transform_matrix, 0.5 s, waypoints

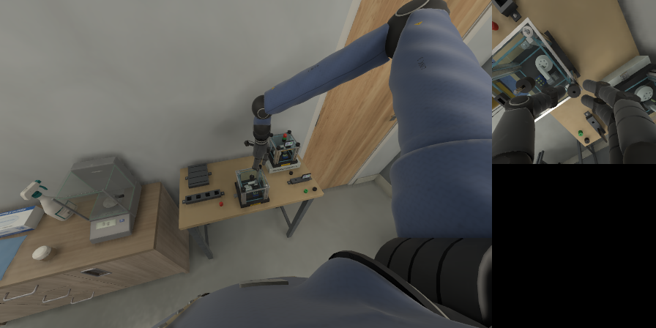R 704 -248 168, 5 -4 -100, 77 -64 6, 28, tips 0 -26 176, 15 24 178, -15 24 178. Base. Head -14 48. Camera 134 -27 857, 64 -16 -75, -25 -97 0
matrix: 0.640 0.767 0.050 0.704 0.768 -0.639 -0.037 -0.248 0.004 0.062 -0.998 0.168; gripper: 0.028; thumb: 0.000 -0.026 0.176; index: 0.015 0.024 0.178; middle: -0.015 0.024 0.178
base: 0.000 0.000 0.000
head: -0.250 0.838

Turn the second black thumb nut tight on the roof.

matrix: 0.652 0.757 0.049 0.702 0.758 -0.651 -0.036 -0.248 0.004 0.061 -0.998 0.164; gripper: 0.019; thumb: 0.000 -0.021 0.176; index: 0.015 0.019 0.178; middle: -0.015 0.019 0.178
head: -0.249 0.838
